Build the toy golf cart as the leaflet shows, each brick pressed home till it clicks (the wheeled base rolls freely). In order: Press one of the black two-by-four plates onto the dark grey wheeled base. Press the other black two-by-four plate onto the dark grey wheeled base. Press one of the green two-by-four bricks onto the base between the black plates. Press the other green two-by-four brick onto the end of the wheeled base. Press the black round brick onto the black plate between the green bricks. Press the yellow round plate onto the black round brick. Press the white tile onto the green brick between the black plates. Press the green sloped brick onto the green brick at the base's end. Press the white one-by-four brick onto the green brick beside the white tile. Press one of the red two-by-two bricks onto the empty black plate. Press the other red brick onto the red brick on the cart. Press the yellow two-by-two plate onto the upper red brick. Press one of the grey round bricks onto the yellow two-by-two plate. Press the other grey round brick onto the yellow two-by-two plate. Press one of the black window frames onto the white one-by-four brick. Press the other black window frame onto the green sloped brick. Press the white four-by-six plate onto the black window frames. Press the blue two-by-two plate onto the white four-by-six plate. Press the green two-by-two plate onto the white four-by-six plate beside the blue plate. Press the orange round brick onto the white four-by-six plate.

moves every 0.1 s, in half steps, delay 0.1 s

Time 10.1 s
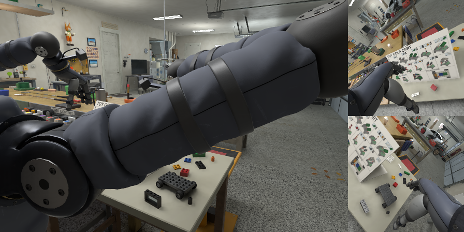C514 R507559397500600500519500598096t515488623i521606624m504606625r487607622l472604602e541501302 L416541428500600500481500402096t515512623i521394624m504394625r487393622l472396602e333513406

hold
R500498500 L500498500
R500490500e500490500 L500490500e500490500
R500480500e500480500 L500480500e500480500
R500470500e500470500 L500472500e500470500
R498464498e500464500 L498464500e500464500
R498456500e500458500 L498456498e500458500
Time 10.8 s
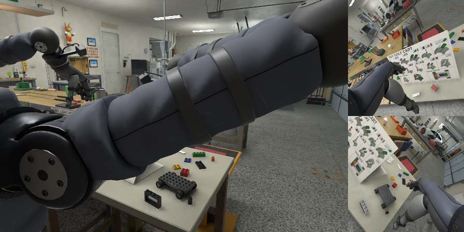C514 R507555397500600500519500598096t515488623i521606624m504606625r487607622l472604602e541497302 L416537428500600500481500402096t515512623i521394624m504394625r487393622l472396602e333509406

R500450500e498456498 L500448500e502454500
R500450500e498456498 L500450500e502456500
R500456500e500458500 L500458500e500458500
R500458500e500458500 L500458498e500458500
R500458500e500458500 L500456500e500458500
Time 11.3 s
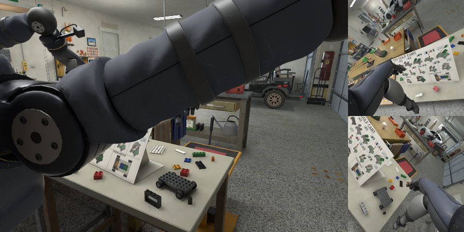C514 R507542397500600500519500598096t515488623i521606624m504606625r487607622l472604602e541485302 L416524428500600500481500402096t515512623i521394624m504394625r487393622l472396602e333497406

R500458500e500458500 L500456500e500458500
R500460500e500460500 L500460500e500460500
R500462500e500462500 L500464500e500462500
R500464500e500462500 L500464500e500462500
R500460500e500460500 L500460500e500460500
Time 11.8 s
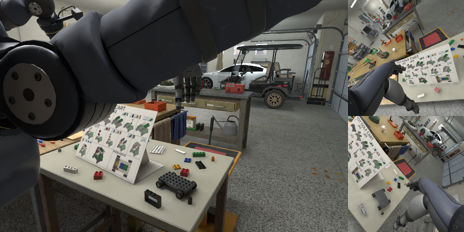C514 R507532397500600500519500598096t515488623i521606624m504606625r487607622l472604602e541474302 L416514428500600500481500402096t515512623i521394624m504394625r487393622l472396602e333486406

R500460500e500460500 L500460500e500460500
R500462500e500462500 L498462498e500462500
R500464498e500464500 L498464498e500464500
R498462500e500462500 L500462500e500462500
R498462500e500462500 L500462500e500462500
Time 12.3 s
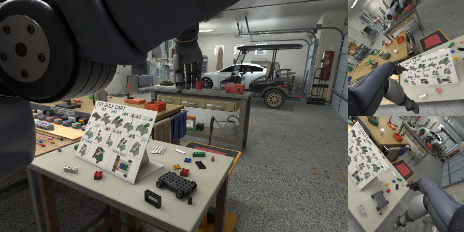C514 R507520397500600500519500598096t515488623i521606624m504606625r487607622l472604602e541463302 L416502428500600500481500402096t515512623i521394624m504394625r487393622l472396602e333475406

R500462500e500462500 L500462500e500462500
R500462500e500462500 L500462500e500462500
R500462500e500462500 L500462500e500462500
R500462500e500462500 L500462500e500462500
R500462500e500462500 L500462500e500462500
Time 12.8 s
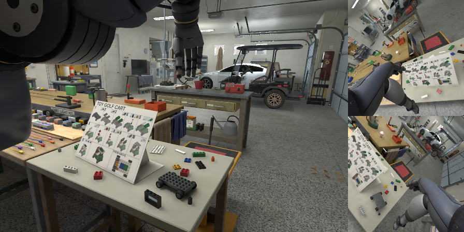C514 R507510397500600500519500598096t515488623i521606624m504606625r487607622l472604602e541453302 L416492428500600500481500402096t515512623i521394624m504394625r487393622l472396602e333464406

R500462500e500462500 L500462500e500462500
R500462500e500462500 L500462500e500462500
R500464500e502464500 L500466500e500464500
R500472500e502466502 L498472500e498466502
R498482500e502472502 L498480500e498474502
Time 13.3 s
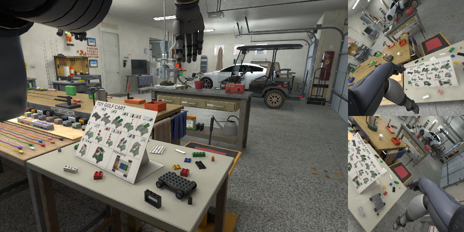C514 R507499397500600500519500598096t515488623i521606624m504606625r487607622l472604602e541442302 L416481428500600500481500402096t515512623i521394624m504394625r487393622l472396602e333454406

R498490500e502486500 L500490500
Re502498498
hold
hold
hold
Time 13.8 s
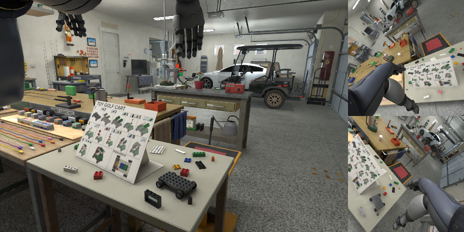C514 R507497397500600500519500598096t515488623i521606624m504606625r487607622l472604602e541439302 L416479428500600500481500402096t515512623i521394624m504394625r487393622l472396602e333451406

B501500500
B507500500
B517500500
B529500500
B539500500
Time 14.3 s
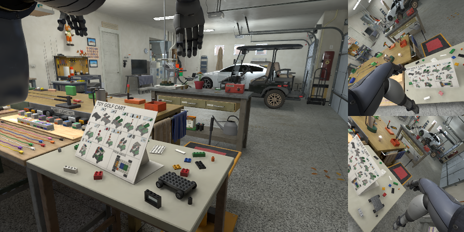C514 R508496399500600501519499598096t515488623i521606624m504606625r487607622l472604602e542439306 L416478430500600500481500402096t515512623i521394624m504394625r487393622l472396602e333451409

B548500501
R502504511 B555500501
B560500501
B562500500
B563500500
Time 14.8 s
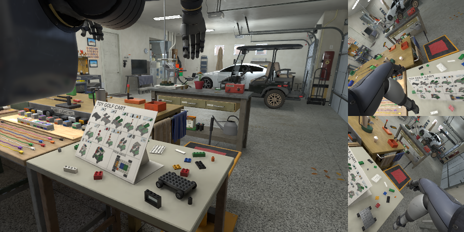C514 R513497427500600500519500598096t515488623i521606624m504606625r487607622l472604602e547439332 L422479458500600500481500402096t515512623i521394624m504394625r487393622l472396602e338451436

B561500501
B557500501
B550500501
B542500500
B533500500
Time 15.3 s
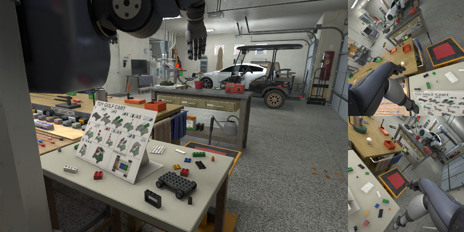C514 R519497462500600500518500598096t515488623i521606624m504606625r487607622l472604602e553439364 L428479493500600499482499402096t515512623i521394624m504394625r487393622l472396602e344451467

B522500500
B510500500
B502500497
B500500489
B500500479
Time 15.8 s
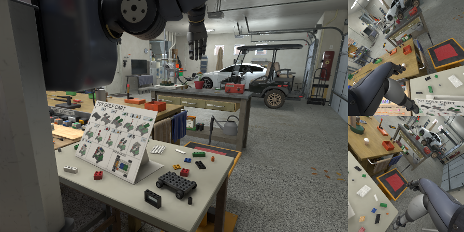C514 R521497469500600500519500598096t515488623i521606624m504606625r487607622l472604602e555439374 L430479500500600500481500402096t515512623i521394624m504394625r487393622l472396602e346451477

R502500498 B500500469
R506502503 B500500460
L506502503 B500500451
R502500498 B500500444
L501498494 B500500437
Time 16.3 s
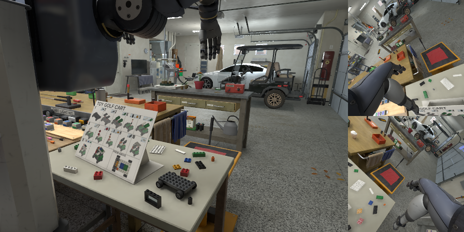C514 R532497456500600500531500595096t515488623i521606624m504606625r487607622l472604602e554439357 L445479498500600500469500405096t515512623i521394624m504394625r487393622l472396602e360451486

R499498494 B500500432
B500500427
B500500424
L502500500 B500500421
B500500420
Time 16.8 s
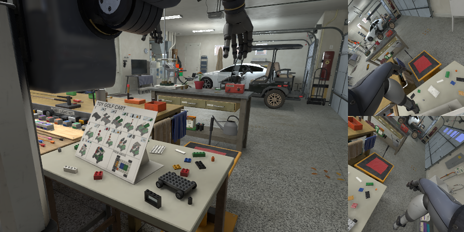C514 R549497424500600500555500584096t515488623i521606624m504606625r487607622l472604602e544439323 L477479487500600500445500416096t515512623i521394624m504394625r487393622l472396602e391451499

B500500421
B500500422
B500500425
B500500428
B500500434
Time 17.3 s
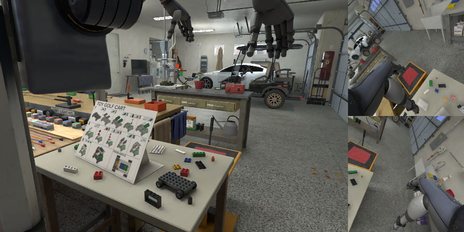C514 R558497380500600500579500562096t515488623i521606624m504606625r487607622l472604602e524439289 L510479463500600500421500438096t515512623i521394624m504394625r487393622l472396602e430450502

B500500440
B500500447
B500500455
L497500504 B500500463
R499500504 B500500473
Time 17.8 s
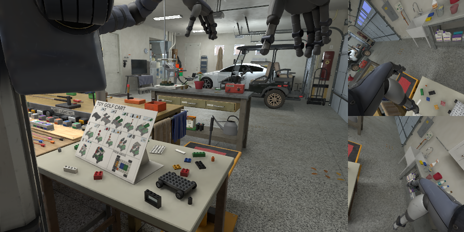C514 R557497352500600500590500544096t515488623i521606624m504606625r487607622l472604602e502439269 L527479443500600500410500456096t515512623i521394624m504394625r487393622l472396602e458450498

L497500504 B500500482
hold
R499498504 L499500504
hold
hold
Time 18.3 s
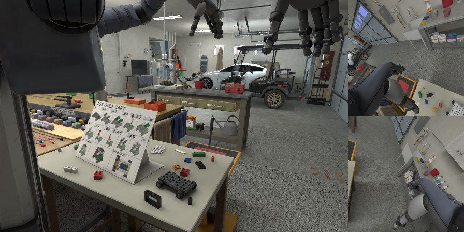C514 R555497347500600500592500540096t515488623i521606624m504606625r487607622l472604602e496439265 L529479439500600500408500460096t515512623i521394624m504394625r487393622l472396602e464451496

hold
R500500498
hold
hold
hold
hold
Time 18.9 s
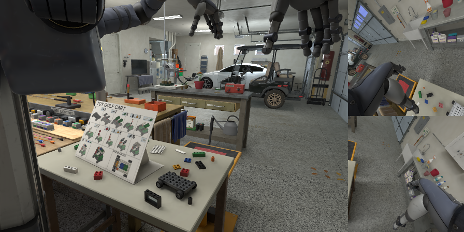C514 R556497347500600500592500540096t515488623i521606624m504606625r487607622l472604602e496439265 L529479439500600500408500460096t515512623i521394624m504394625r487393622l472396602e464451496

Li499500500m500513500r500505501
Li497500500m500539491r500528499l501515506
Li495500500m501556468r501560477l505546502
Li495500500m502544454r502557452l507562477
Lm502520462r505531449l506545454
Lr502506470l504516459
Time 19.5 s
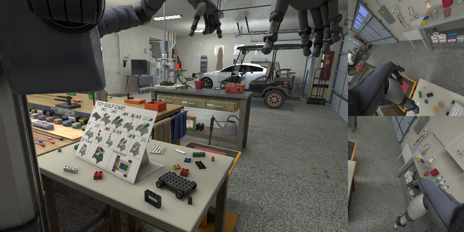C514 R556497347500600500592500540096t515488623i521606624m504606625r487607622l472604602e496439265 L529479439500600500408500460074t515512623i516395624m505452594r489454597l475445602e464451496

Lm500501494r500500490l501500482
Lr500500497l501500496
Ll501500498
Ll500499497
hold
hold
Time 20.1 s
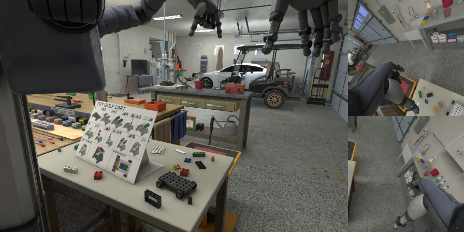C514 R556497347500600500592500540096t515488623i521606624m504606625r487607622l472604602e496439265 L529479439500600500408500460072t515512623i515395624m506457575r490460566l479461560e464451496

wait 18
L491516519500492500500t500494502i500512502
L481536539500484500500t500488501i500518498
L471562564500476500500t500489501i500515496
L463582583500472500500t500490499i500512486
L458594590500472500500t500491494i501511485
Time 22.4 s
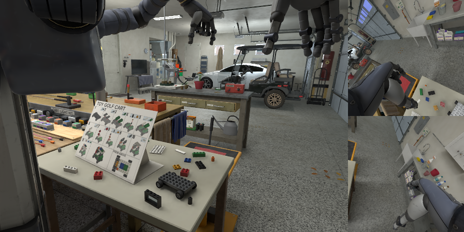C514 R556497346500600500592500540096t515488623i521606624m504606625r487607622l472604602e496439265 L526486447500600500413500450052t515501625i515412622m506457575r490460566l479461560e459455501

L458596586500474500500t500489488i502510489e429550546
L457598582500474500500t500489484i501509496e428548538
L456598580500474500500t501489487i501504499e425548534
L454598577500474500500t501490494i500503500
L452598577500474500500t499499500i500503499m500500499
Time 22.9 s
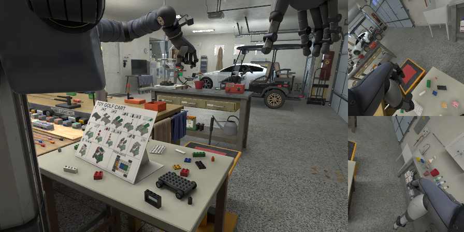C514 R556497347500600500592500540096t515488623i521606624m504606625r487607622l472604602e496439265 L515510468500600500427500432029t516486610i517428608m506457575r490460566l479461560e440469512

L448598576500472500500t500499500i500501500
L446598576500470500500t501497499
L442598573500468500500t500497498i500503499r500500499
L441596571502466500500t500497499i500499500r500499500
L437594570502466500500t500499500i500499500e451516500
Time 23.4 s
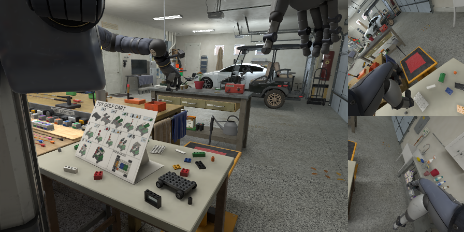C514 R555497347500600500592500540096t515488623i521606624m504606625r487607622l472604602e497439265 L500540491501600499451499413020t517478606i517430607m506457574r490460566l479461560e421481516

L435594570500464500500m500500501
L433590569500462500500
L429590569500462500500
L427590568500460500500
L423588568500460500500
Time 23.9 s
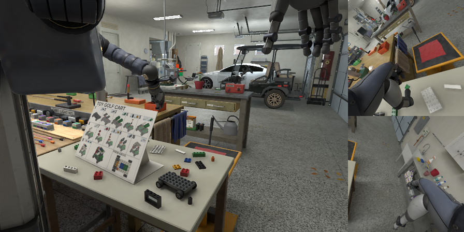C514 R556497347500600500592500540096t515488623i521606624m504606625r487607622l472604602e496439265 L483563509500600499480499402019t517477606i517429607m506457575r490459566l479461559e409485515

L423586568500460500500
L421584567500460500500
L419582567502460500500e500512498
L419582567502460500500
L423582568500464500500
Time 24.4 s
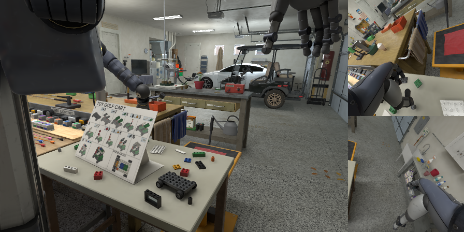C514 R556497347500600500592500540096t515488623i521606624m504606625r487607622l472604602e496439265 L459590529501600499522499402019t517477606i517429607m506457575r490459566l479461559e405489514

L423582566500468502500
L437570556502474502500
L452556542502482500500
L471542527500490500500
L485530514
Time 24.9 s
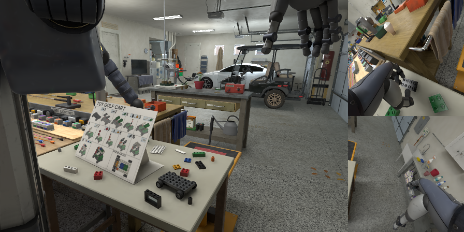C514 R555497347500600500592500540096t515488623i521606624m504606625r487607622l472604602e496439265 L441610545500600500547500412019t517477606i517429607m506457575r490459566l479461559e408497513

L495516505
hold
hold
hold
L498502498
L497506495502498500500
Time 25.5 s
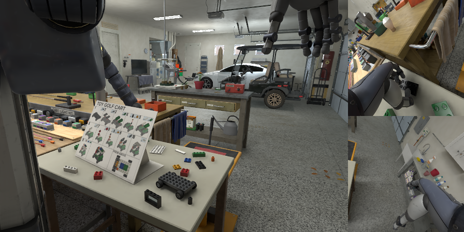C514 R556497347500600500592500540096t515488623i521606624m504606625r487607622l472604602e496439265 L439615547500600500549500413019t517477606i517429607m506457575r490459566l479461559e410500512

L497510495
L498512498
L498510500
L500506500
L500506500
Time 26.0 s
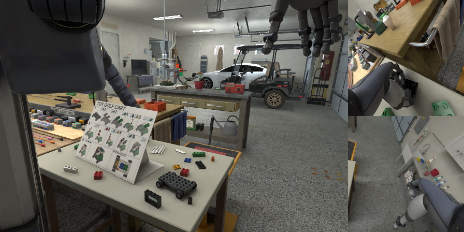C514 R556497347500600500592500540096t515488623i521606624m504606625r487607622l472604602e496439265 L439617547500600501549500413019t517477606i517429607m506457575r490459566l479461559e411501512

L500506498
hold
hold
Lt500496500i500504500
Lt501495500
Li501504500
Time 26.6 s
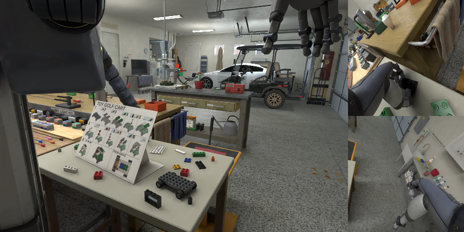C514 R556497347500600500592500540096t515488623i521606624m504606625r487607622l472604602e496439265 L439618546500600501549500413019t517477606i517429607m506457575r490459566l479461559e411502511

L500502502t500501500i500501500
Lt500498499i500504499m500500498r500500498l500500499
L500502500i500503499m500500497r500500497l500500498
Lt500496499i500504499m500500497r500500497l500500497
Lm500500497r500500497
hold
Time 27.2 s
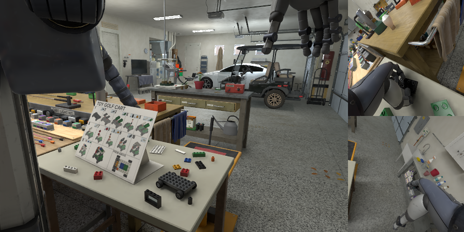C514 R556497347500600500592500540096t515488623i521606624m504606625r487607622l472604602e496439265 L439618547500600501549501413016t517475606i517432607m506457571r490459563l478461557e411502511

Lm500500498l501499499
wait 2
L500500500
hold
L500498500
hold
L500498500t501495499i501505499l500500499
L500496500t501494498i501505498m500500499r500499499
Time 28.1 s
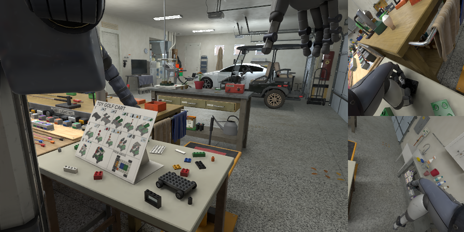C514 R556497347500600500592500540096t515488623i521606624m504606625r487607622l472604602e496439265 L439618547500600501549500413015t517475607i517433608m506457569r490459562l479460556e411502511

L503492496498498500500e506492503
L510490492t500493497i501507497m501499498r500499498l500500499
L524484480496498497500
L539480464495496495500t500491497i501508497m500499498r499499498l500499498
L565470444492496490500
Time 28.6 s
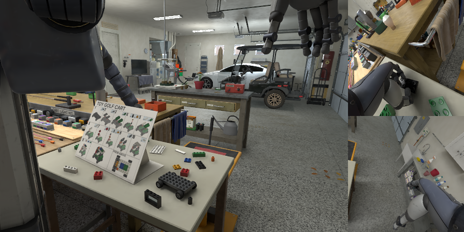C514 R556497347500600500592500540096t515488623i521606624m504606625r487607622l472604602e496439265 L441615544501600499551499414015t517474607i517433608m507456567r490458560l478460554e411500512

L586464426490500490500t501490496i502510496m500500498r500499498l500499498
L595462419491504494500
L600464416492510497500m500500498r500500498e547504500
L602464416494516499500e557506498
L602464418495520503500e562506495
